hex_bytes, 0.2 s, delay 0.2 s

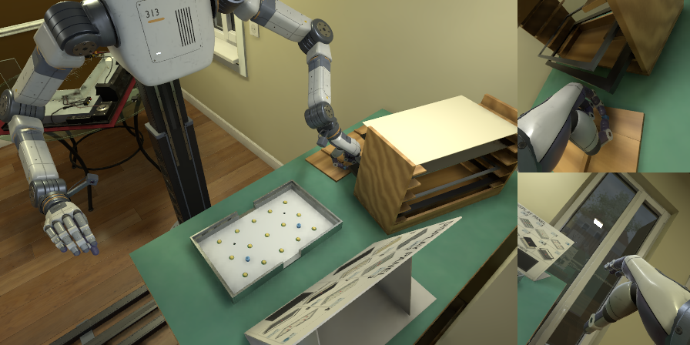R -399 591 418, 56 57 -60, 39 -82 -42, 96, tips 15 -12 123, 21 106 124, 4 106 125, -13 107 122, -28 104 102. L 261 755 829, 0 100 0, -98 0 21, 1, tips 18 -34 106, 20 -56 109, 7 -45 63, -10 -42 57, -22 -42 52. Base. Camera 763, -3 68 74, 100 5 0

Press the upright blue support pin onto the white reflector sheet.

8008008008008008000008008008008008008008008008008008008008008008007E38407BA800800800FFF800800800800800800800800800800800800800800800800800800
